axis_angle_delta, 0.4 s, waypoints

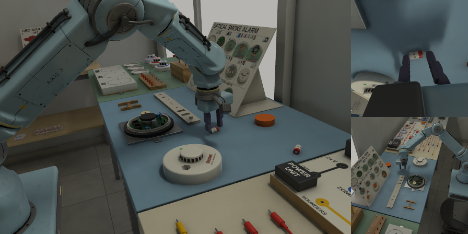R 626 87 25, 0 0 -100, 97 25 0, 33. Base. Camera 301 -621 384, 28 88 -38, 94 -34 -9

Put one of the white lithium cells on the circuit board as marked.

position: 0.1 -0.1 -0.2; gripper: 2.1
base: 0.0 0.0 0.0
